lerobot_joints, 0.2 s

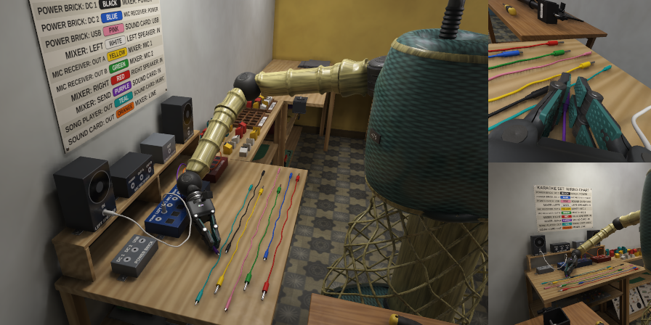R joints 79 36 67 89 -13 -45 70, 689 38 34, -27 89 -37, 96 29 0, 10. Torso joints 672. Base. Camera 741 909 762, -14 -87 -46, -99 15 2
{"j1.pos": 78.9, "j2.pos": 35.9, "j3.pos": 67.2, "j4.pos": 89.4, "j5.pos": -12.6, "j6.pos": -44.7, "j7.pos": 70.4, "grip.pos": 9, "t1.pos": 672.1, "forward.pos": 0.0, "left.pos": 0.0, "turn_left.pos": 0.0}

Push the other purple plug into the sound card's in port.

{"j1.pos": 82.9, "j2.pos": 38.5, "j3.pos": 66.6, "j4.pos": 93.2, "j5.pos": -14.9, "j6.pos": -44.8, "j7.pos": 71.8, "grip.pos": 5, "t1.pos": 670.8, "forward.pos": 0.0, "left.pos": 0.0, "turn_left.pos": 0.0}
